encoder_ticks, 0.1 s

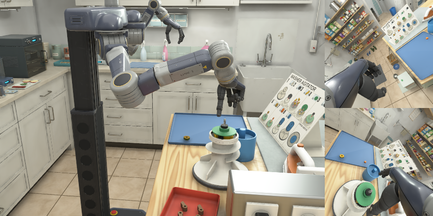R joints 63 73 -63 73 96 -88 -54, 519 -335 270, 0 0 -100, 48 88 0, 96, tips 15 -12 123, 23 106 124, 6 106 125, -10 41 66, -21 39 60. L joints 104 73 -35 116 94 -110 5, 281 421 406, 0 0 -100, -100 0 0, 40, tips 15 -19 124, 21 -74 125, 4 -75 125, -12 -75 122, -27 -77 109. Torso joints 747. Base. Camera 399 -1359 635, -10 94 -34, 99 10 0
2760,2880,1330,2881,3138,1043,1429,96,15,-12,123,23,106,124,6,106,125,-10,41,66,-21,39,60,3229,2882,1654,3373,3116,801,2108,40,15,-19,124,21,-74,125,4,-75,125,-12,-75,122,-27,-77,109,747,0,0,2048

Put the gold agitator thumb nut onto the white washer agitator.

2752,2888,1338,2895,3148,1025,1433,73,15,5,124,23,90,125,6,93,125,-10,41,66,-21,39,60,3229,2882,1654,3373,3116,801,2108,40,15,-19,124,21,-73,125,4,-75,125,-12,-75,122,-27,-78,109,747,0,0,2048
